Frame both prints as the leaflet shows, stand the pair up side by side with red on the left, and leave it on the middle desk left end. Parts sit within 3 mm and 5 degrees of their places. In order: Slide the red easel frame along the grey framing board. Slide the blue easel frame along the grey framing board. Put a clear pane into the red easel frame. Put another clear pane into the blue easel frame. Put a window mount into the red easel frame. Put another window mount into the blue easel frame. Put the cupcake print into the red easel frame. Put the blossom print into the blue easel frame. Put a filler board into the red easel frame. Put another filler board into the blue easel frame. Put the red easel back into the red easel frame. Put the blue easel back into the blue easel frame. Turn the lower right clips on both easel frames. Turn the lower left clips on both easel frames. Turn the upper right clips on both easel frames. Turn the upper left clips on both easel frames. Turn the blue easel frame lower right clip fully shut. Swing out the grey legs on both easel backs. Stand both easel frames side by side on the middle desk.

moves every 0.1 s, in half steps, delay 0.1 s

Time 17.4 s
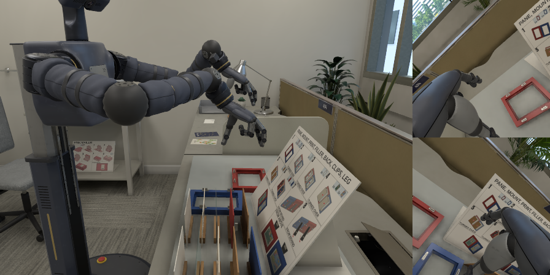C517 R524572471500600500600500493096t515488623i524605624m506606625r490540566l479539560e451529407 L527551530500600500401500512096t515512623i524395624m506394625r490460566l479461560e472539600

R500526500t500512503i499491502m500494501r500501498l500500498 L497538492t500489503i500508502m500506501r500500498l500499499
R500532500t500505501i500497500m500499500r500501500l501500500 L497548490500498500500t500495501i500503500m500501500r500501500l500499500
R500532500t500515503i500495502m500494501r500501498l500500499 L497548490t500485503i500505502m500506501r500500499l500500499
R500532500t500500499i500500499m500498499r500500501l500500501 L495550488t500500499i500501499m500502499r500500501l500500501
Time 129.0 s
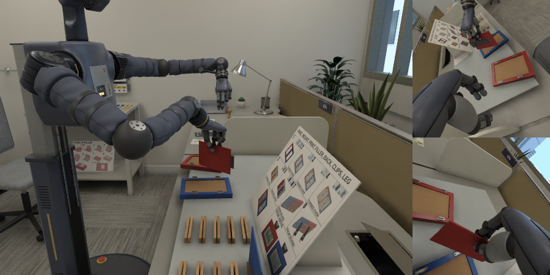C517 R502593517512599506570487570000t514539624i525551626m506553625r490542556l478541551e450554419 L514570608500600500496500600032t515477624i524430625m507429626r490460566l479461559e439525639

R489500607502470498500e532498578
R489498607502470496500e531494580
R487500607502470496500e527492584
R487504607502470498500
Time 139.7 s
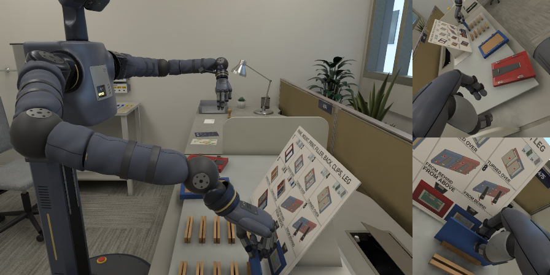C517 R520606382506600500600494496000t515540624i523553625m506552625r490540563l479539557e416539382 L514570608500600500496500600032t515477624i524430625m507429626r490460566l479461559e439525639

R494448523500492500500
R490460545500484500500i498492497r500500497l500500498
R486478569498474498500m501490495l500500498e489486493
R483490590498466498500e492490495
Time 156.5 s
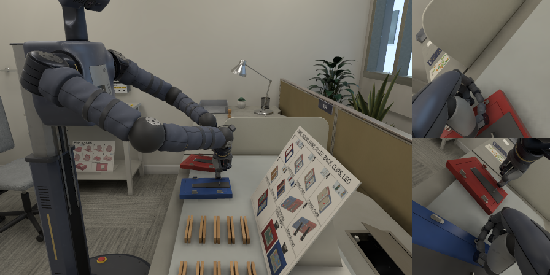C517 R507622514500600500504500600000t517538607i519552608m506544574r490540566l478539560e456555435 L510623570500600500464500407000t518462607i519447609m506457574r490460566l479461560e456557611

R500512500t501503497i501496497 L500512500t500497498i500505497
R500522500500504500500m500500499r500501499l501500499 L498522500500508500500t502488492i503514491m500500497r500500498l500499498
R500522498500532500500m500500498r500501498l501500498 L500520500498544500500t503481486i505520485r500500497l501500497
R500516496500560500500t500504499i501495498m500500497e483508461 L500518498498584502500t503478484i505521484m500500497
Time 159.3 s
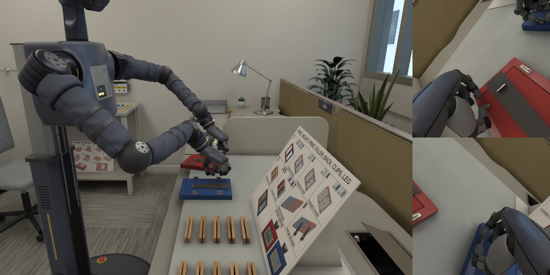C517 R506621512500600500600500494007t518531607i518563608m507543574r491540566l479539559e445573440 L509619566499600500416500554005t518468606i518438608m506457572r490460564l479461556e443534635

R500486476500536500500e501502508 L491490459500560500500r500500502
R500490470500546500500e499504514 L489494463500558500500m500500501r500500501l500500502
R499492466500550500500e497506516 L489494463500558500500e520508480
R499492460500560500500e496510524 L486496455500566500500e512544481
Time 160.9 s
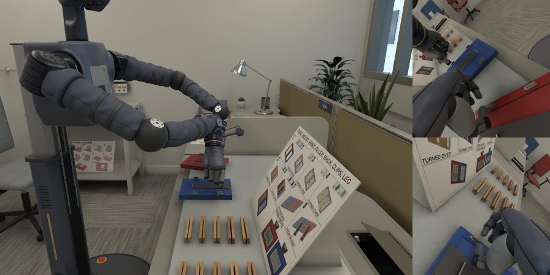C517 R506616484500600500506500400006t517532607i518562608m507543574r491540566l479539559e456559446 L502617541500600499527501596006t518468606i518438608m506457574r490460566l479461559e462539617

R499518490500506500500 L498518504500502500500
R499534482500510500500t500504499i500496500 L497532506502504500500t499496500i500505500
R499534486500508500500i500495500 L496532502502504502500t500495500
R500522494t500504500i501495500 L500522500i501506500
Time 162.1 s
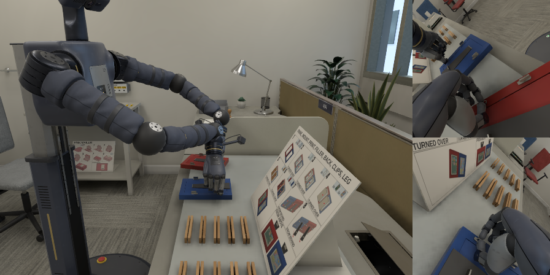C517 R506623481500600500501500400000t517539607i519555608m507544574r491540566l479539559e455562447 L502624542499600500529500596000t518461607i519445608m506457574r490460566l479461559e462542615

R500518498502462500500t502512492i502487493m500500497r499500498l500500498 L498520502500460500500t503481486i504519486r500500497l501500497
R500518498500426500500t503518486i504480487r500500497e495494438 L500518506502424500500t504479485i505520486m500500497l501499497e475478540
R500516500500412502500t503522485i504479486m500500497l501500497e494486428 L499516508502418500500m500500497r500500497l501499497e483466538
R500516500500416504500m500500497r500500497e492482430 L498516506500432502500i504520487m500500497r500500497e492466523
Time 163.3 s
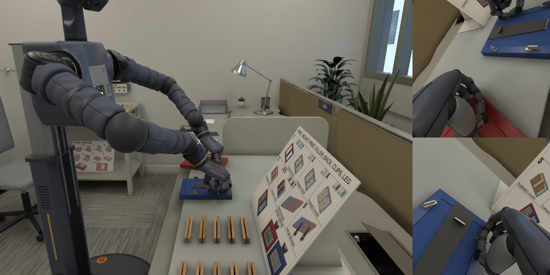C517 R505624482501600501600498505000t518540605i519554607m507544565r491541558l479540553e450548413 L501624543500600500420500561000t517460605i519446606m506456564r490459557l478459552e449546626

R502518496498462502500i505479485m500501498r499501499 L494518504502398502500i505520486m500499499r499499499l500499499e491570461
R500516496498498502500 L494518504500412502500e498562456
R498514496498530502500r499501499l500501499 L496516502500450500500e502536472
R498508498500542504500t501513492i503488493 L498516502502494502500m500499500r500499499
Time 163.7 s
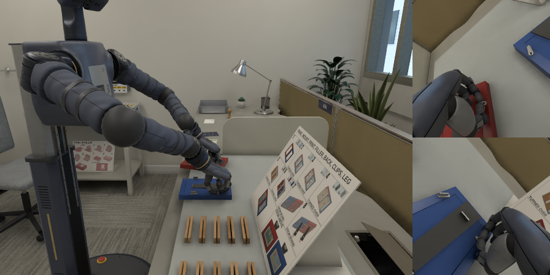C517 R506624482502600501597498524000t519540605i519553607m507545563r490541557l478541552e449543409 L500624544501600499400501503000t516461605i519446607m506456563r490458556l478458551e446559620

R496498498500534504500t500501500i500499500m500499500r501500500l500499500 L498514504502528504500
R496492498500520502500t501498500i500502500l500499501 L500508504502540502500t503487493i503512493
R498492498t501497500i500503500 L504498502502534502500t500499500i500501500m500501500r500501500
Rt501496500i500504499 L506494502500520502500t499502500i500498500
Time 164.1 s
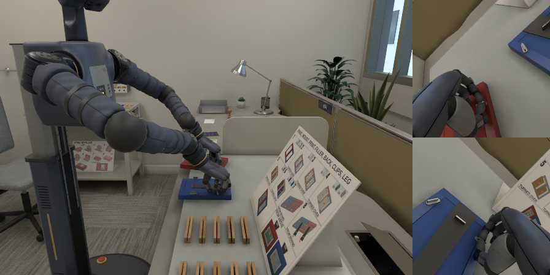C517 R505623482500600501600500503000t519539606i519554607m507544563r491542557l478540552e449546411 L501624544500600500402500521000t517461605i519447607m506455563r490457556l478458551e446557622

Rt500494500i499506500m500500503r500499502l501500502 L504494504500508500500t499503500i499496500
R500494502t499495501i499506501m500499506r499500504l500500503 L500496502t499504500i499496500
R500484502t499497500r499499503l501499503 Lt500506501i499494501m500500502r500500502l500501501
R493476513500484500500t499498500m500500506r499499506l500500502 L500494498t501504500i499495500m500500506r500501504l500501503
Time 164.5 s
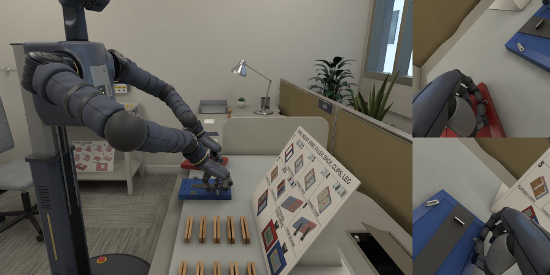C517 R505622482500600501600500503004t519533606i518561607m507543567r490541559l478540554e449546411 L501623544500600500404500527000t516464606i519443607m506456563r490459556l478458551e446555624

R477478538498450500500t499499500m499501506l500500502 L500484498t501503500i499496500l501502506
R463482559498418500500r500500504l500500502e511458493 L495476514500484500500t501501500m500500506r500501506l501501504
R454486572500400500500r500500502e522444504 L485476543500448500500m500500502l501503504
R454490574500400502500r500500502l501500502e534434521 L477482564500422500500m500500502r500500504l501502503
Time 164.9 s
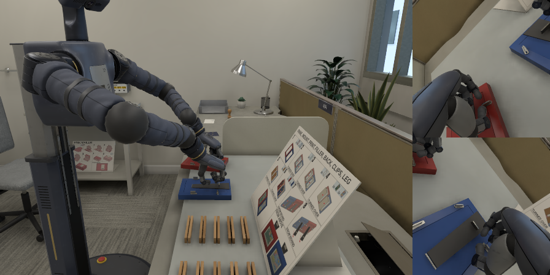C517 R500618490500600499590500543006t518532606i518562608m506544573r490540564l478540557e450541409 L501619546500600500402500518005t517468606i518438607m506456569r490460562l478460556e446554624

R456494570500408502500m500500501e544424543 L474488570500416500500m500500502r500500502
R461496563502416502500e554406572 L475492568502418500500r500500502
R472500546502434502500l500500501e551402584 L482494554502432500500m500500502r500500502l500499501
R482500530502456500500e537418583 L487498537502452500500m500500502
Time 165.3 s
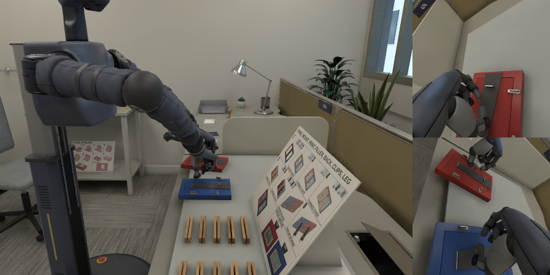C517 R490617505500600500545500589006t518532606i518562608m506543574r490540566l479540558e459525418 L496617560500600500408500460005t517468606i518438607m506456571r490460565l479462558e442557625

R492502519500470498500l500499501e523450562 L490500529500464502500m500500502l500499501e500504494
R491502517500474498500e505504518 L490500527500466502500m500500502e500502498
R488504519500472500500e492554479 L490500527502466500500
R484502521500470502500e488572471 L490500525502468500500
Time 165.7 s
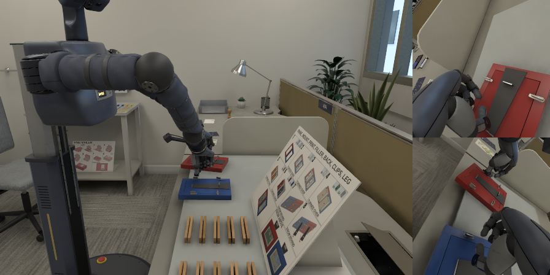C517 R488617509501600500523500597006t518532606i518562608m506543574r490540566l478539559e464515430 L493617567500600499423499436005t517468606i518438607m506457574r490460566l479461559e442558625

R489502515500476502500e488556479 L487500533500458500500
R495502508500488500500 L480504554500434500500
R498500504 L480504556502434500500
L489504531502462502500
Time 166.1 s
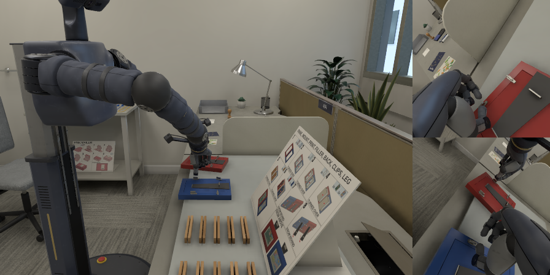C517 R486617512500600500510500600006t518532606i518562608m506543574r490540566l478539559e462526426 L490617576500600500452500412005t517468606i518438607m506457574r490460566l479461559e440560624

hold
L500500500
hold
R498506498 L500506500500498498500
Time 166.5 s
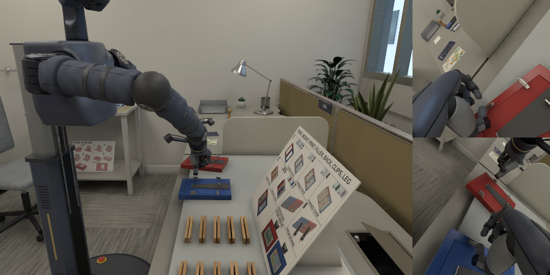C517 R486617512500600500510500600006t518532606i518562608m506543574r490540566l478539559e462525426 L489617578499600500461500408005t517468606i518438607m506457574r490460566l479461559e439561624

R494518497500502500500 L500520498500492498500
R494526497t500505500i500495500 L500530498500492500500t500495500i500504500
R496524498 L500526498500496500500
R498516500 L498518498i500505500
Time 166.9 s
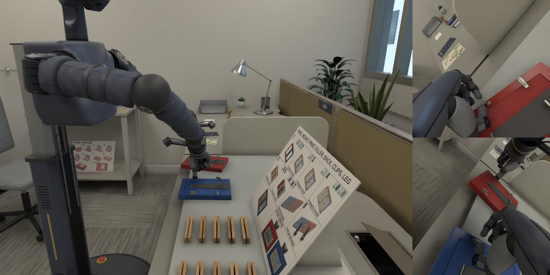C517 R485621512500600500511500599003t518534606i518560608m506543574r490540566l478539559e462527426 L489621578500600500465500406003t517466606i518440608m506457574r490460566l479461559e439563622

R500508500i501495500 L498508500i500505500
Ri501495500 Li500505500
Rt500501500i501495500 Lt500501500i500505500
Rt500502500i500500499 Lt500503500i500503500
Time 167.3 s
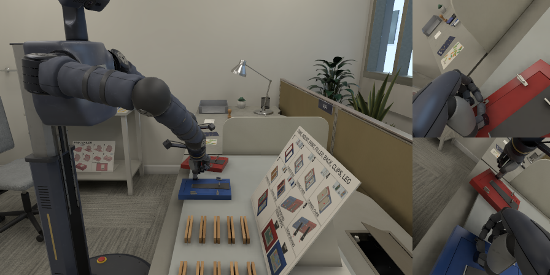C517 R485623512500600500511500599000t518537606i519555608m506543574r490540566l478539559e462529426 L489623578500600500466500406000t517463606i519445608m506457574r490460566l479461559e439564622

Rt500503500 Lt501496498i501505497m500500499r500500499l500500499
R500504500t500504500 L500504498t502487493i503511492m500500497r500500497l500500498
R500516500t500504500 L500516498t503480487i504518486l501500497
R500520500500506500500t500501499i500499500 L500522498500520500500t503479486i504518486m500500497r500500497
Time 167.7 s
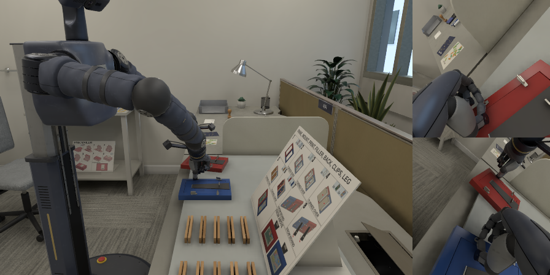C517 R485623512500600500511500599000t518540606i519555607m506544574r490540566l478539559e462529426 L489623578500600500466500406000t518462605i519448606m506457572r490460564l479461558e439564622

R500516500500518500500t501508494i501491495m500500498r500501498l501500499e507488511 L500522498500560500500i504519486m500500497r500500497l501499498e485468537
R500514500498526502500t503516489i503483490m500500497r500500497l501500497e505486508 L500520498498594502500m500500497r500500497l500500498e473444558
R498512498498528502500t504521485i505480487m500500497e497504492 L500520500500608504500t503479486m500500497r500500497l500500498e463434565
R496512498500532502500m500500497r500500497e479550468 L498518500502604504500m500500497r500500497l500500498e461434559
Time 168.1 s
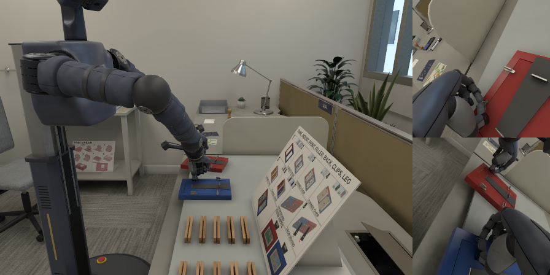C517 R485624512501600500524500597000t517540605i519555606m506544572r490540564l479539558e463528428 L489624577501600499427501432000t518462605i520448606m507457568r490460561l479460555e436558629

R496512498500544502500m500500497r500500497l501501497e456596447 L496516502502594502500e464438549
R498512494498556502500m500500497 L496516502500586502500m500500497r500499497l500499498
R498514494498570502500m500500497r500500497 L496516504500590502500
R498514494498584502500m500500497r500501497l500500498 L496516504500600502500
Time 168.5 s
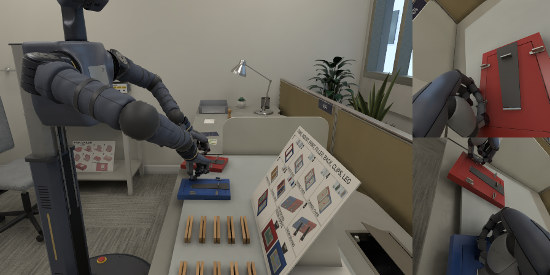C517 R484624511500600501554499584000t517541605i519555606m506544569r490540561l479540555e456542420 L489624577501600500400501492000t518462605i520448605m507456565r490460558l479460553e428544639

R498512494498588500500 L497516506502594502500m500499498r500499499l500499498
R498512494498584500500m500500497r500501497l500500498e470574529 L498518506502580502500
R498512496500582500500e481560542 L500516506500562502500e512474501
R496512496500588502500e485558557 L501516508500534500500r499499499e512484499
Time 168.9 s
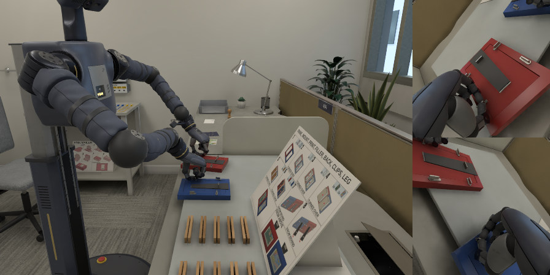C517 R484624510501600501592499538000t517541605i519555606m506544565r490541558l479540552e447560421 L489624576501600500415501552000t519463605i519447606m507456563r490459557l478459551e425535643

R496512498498594502500m500501498r500501499l500501499e484560572 L501516508502506500500
R496512498498596502500e485556584 L499516508502476502500
R498512498498584502500e486544577 L498510506502458502500t500485491i503514491r500499500
R500512500498550502500r499501499l500501499 L504500506500462502500t500497498i501504498r501500500
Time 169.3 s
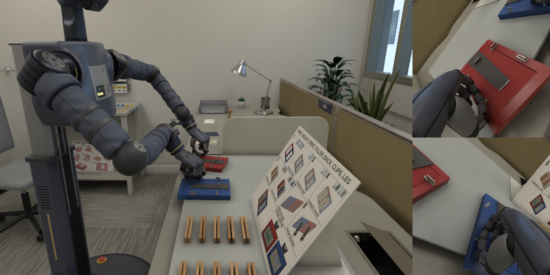C517 R483624510501600501597500474000t517540605i519555607m506545563r490542557l478541551e444571434 L489624577501600500413501550000t520462605i519447607m507456563r490458556l478458551e426533643

R500512498498512502500 L506492505500476500500t500502500i500499500
R500510496500478500500 L506492502t501504500i500497500r500501500
R502506496500460500500t504515490i503486491 Lt500505501i499496500
R506496498498464502500t501504498i501496498 L502498498500500500500t500506501i499492501m500500501r500500501l500500501
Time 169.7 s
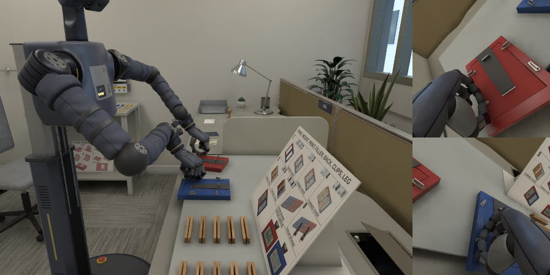C517 R483624510501600501596499473000t516540606i519554607m506545563r490542556l478542551e444573438 L489623578501600500407501536000t520464605i519446607m507456563r490458556l478458551e425534643

R506488498498476502500t499499500i500501500 L502496500t499503501m500501506r500501504l501502503
Rt499497500i499503500 L502486502t498501501i499495501r500501503l501502505
Rt499496500i499505500 L498476494500508500500m500500506r500501507l500501503
Rt500493501i499506501m500499502r500500502l500499501 L492476473500536500500m500500506l500501502
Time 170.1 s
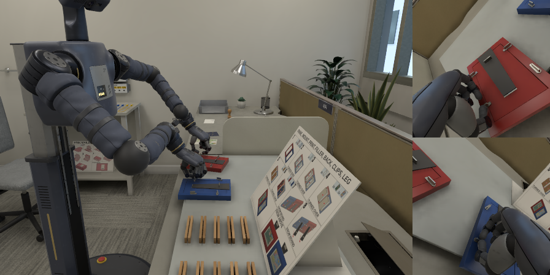C517 R484623510500600500599500487000t516539606i519556607m506545563r490542556l478542551e445570433 L490621578501600500407501536005t519468606i518439608m507457568r490459560l479460554e425534644

Ri499505501m500499506r501497503l501497503 L486484455500562502500i500499500l500500503
R502494500t501496501r500498506l500499504 L486488451500572500500m500500502r500500502
R502486500t501498500m500500506r500499504l501499503 L488490453500570500500m500500502r500500502l500500503
R502482500t501499500m500500503r500500503l501500506e510488497 L488492455500568500500e539492485
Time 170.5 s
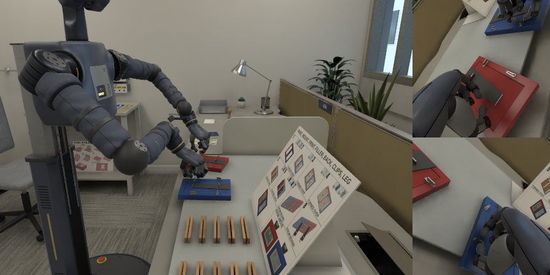C517 R484622510500600500599500487005t516533607i518562608m506544568r490540560l478540554e445570433 L487617569500600500431500572005t518468607i518438608m507457573r490460565l478461557e427531643

R499484488500516500500m500500502r500501504 L486496453500568500500l500500502
R498486472500540500500m500500502 L486498451500572500500
R495488462500556500500m500500502r500500502l500500502 L484500449500574500500
R497490460500560500500m500500502r500500502 L486498453498566500500
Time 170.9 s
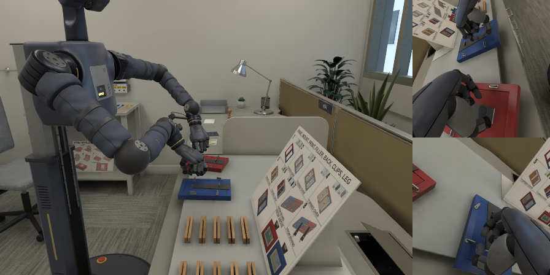C517 R484618506500600500595500469006t517532606i518562608m506543571r490541564l479539559e445570434 L484617559500600500474500597005t518468607i518438608m507457574r490460566l478461559e436532639

R497492462500556500500m500500502e491516517 L489500461498554500500
R497494464498554500500m500500502r500500501e497508514 L489504469500548500500
R497494466500552500500e531466506 L492504471500546500500
R497498460500562500500e572410496 L494502478500532500500
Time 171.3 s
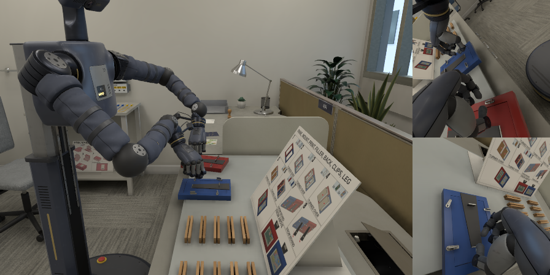C517 R483617498500600501574501433005t517532606i518562608m506543573r490541566l479539560e443574437 L482617551500600500514500599005t518468607i518438608m507457574r490460566l478461560e445536633

R499496444498578500500e582386495 L497502490500514500500
R499498436498588502500e558406497
R495500438500590502500e532440493
R494504448500578502500e515464491
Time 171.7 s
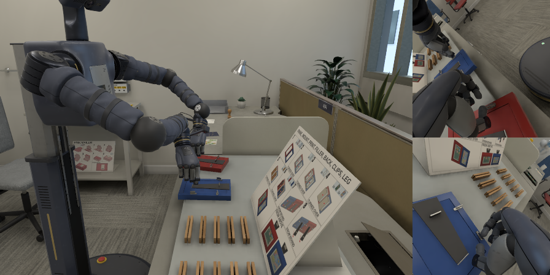C517 R483616487501600500527500404006t517532606i518562608m506543574r490541566l479539560e456555436 L482617549500600500525500597005t518468607i518438608m507457574r490460566l478461560e448537630

R498504470500544502500e508482495
R499500490
hold
hold
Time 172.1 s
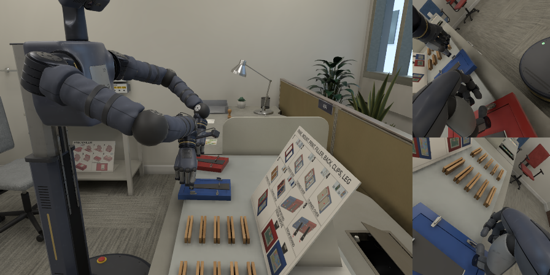C517 R482617482500600500499500400006t517532606i518562608m506543574r490541566l479539560e458550435 L481617549500600500524500597005t518468607i518438608m507457574r490460566l478461560e448537630

L504494502500488500500
L508488501500476500500
L510484503500468500500
R500500500 L512484505500464500500
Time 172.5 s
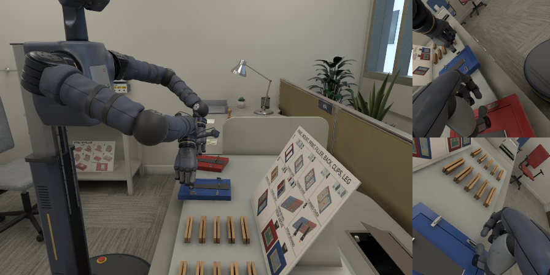C517 R482617482500600500500500400006t517532606i518562608m506543574r490541566l479539560e458550435 L483615549500600500513500599005t518468607i518438608m507457574r490460566l478461560e447536631

L515488507500464500500
L517492507500464500500
L521494506500464500500e493486509
L521494506500464500500
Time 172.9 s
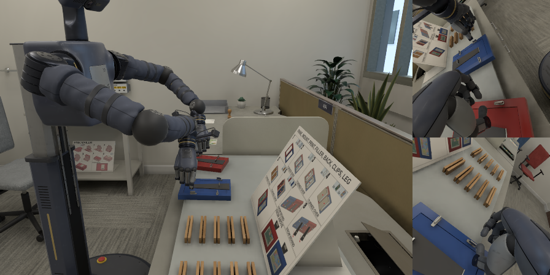C517 R482617482500600500500500400006t517532606i518562608m506543574r490541566l479539560e458550435 L486613551500600500486500599005t518468607i518438608m507457574r490460566l478461560e444534634

L521494506500464500500
L521496506500462500500t500501500
L521498506500462500500
L521498508500464500500
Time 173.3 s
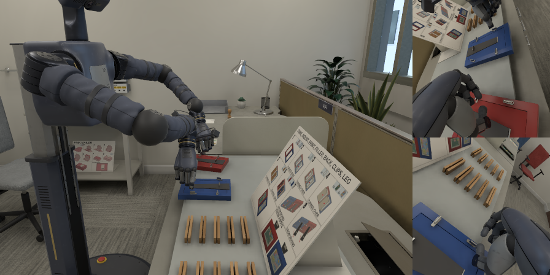C517 R482617482500600500500500400006t517532606i518562608m506543574r490541566l479539560e458550435 L491612552500600500460500592005t518468607i518438608m507457574r490460566l478461560e443532636

L521500508502464500500
L519500507502464500500
L519500507500464500500
L521502506500462500500
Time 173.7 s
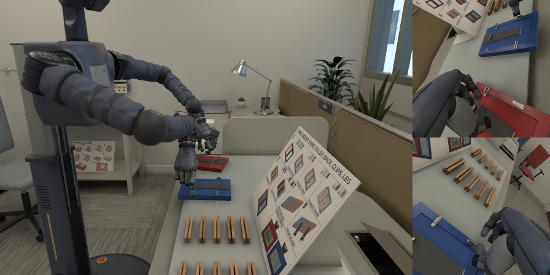C517 R482617482500600500500500400006t517532606i518562608m506543574r490541566l479539560e458550435 L495612554500600501438499578006t518469607i518438608m507457574r490460566l478461560e441534636

L521502506500462500500
L521500506500464498500
L521502508500464498500
L521504506500462500500
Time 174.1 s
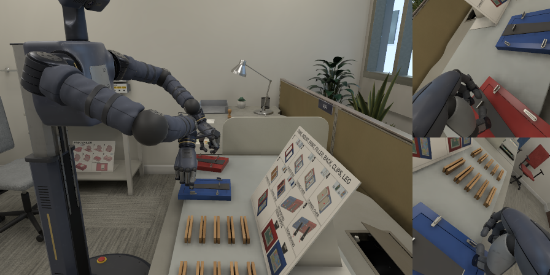C517 R482617482500600500500500400006t517532606i518562608m506543574r490541566l479539560e458550435 L499612555500600500419500559006t518469607i518438608m507457574r490460566l478461560e441537635

L521504506500462500500e511512489
L521506506500466500500
L523516508500476500500
L523522508500484500500
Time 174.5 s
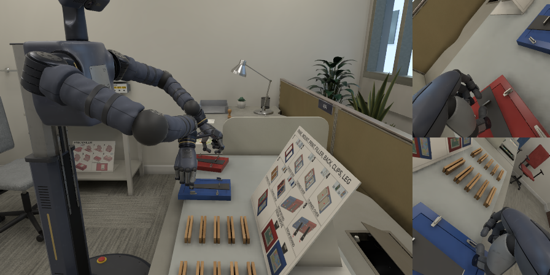C517 R482617482500600500500500400006t517532606i518562608m506543574r490541566l479539560e458550435 L504614557500600500407500536006t518469607i518438608m507457574r490460566l478461560e443540633

L517516507
hold
hold
hold
